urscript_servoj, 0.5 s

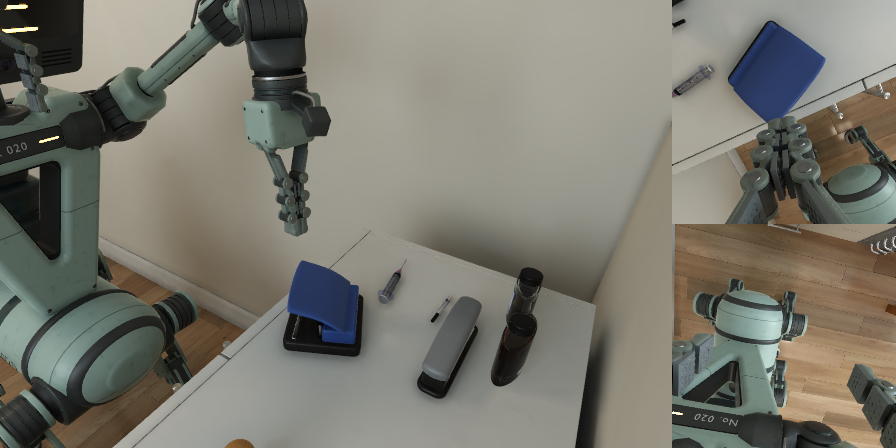R joints 155 38 -101 108 -32 103 -108, 316 -106 264, 0 0 -100, 0 -100 0, 116. L joints 129 16 -119 65 -53 85 -152, 650 77 151, 14 -3 -99, -22 -97 0, 0. Torso joints 199. Camera 951 -328 445, -44 74 -51, 85 53 4
servoj([2.7115, 0.6611, -1.7685, 1.8851, -0.5627, 1.7910, -1.8906]) # right
rq_move(0) # right
servoj([2.2561, 0.2741, -2.0834, 1.1410, -0.9299, 1.4914, -2.6585]) # left
rq_move(255) # left
set_torso([0.199])

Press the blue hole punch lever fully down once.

servoj([2.7106, 0.6618, -1.7687, 1.8841, -0.5621, 1.7916, -1.8913]) # right
servoj([2.1888, 0.2045, -2.0840, 1.0372, -0.9519, 1.4430, -2.7129]) # left
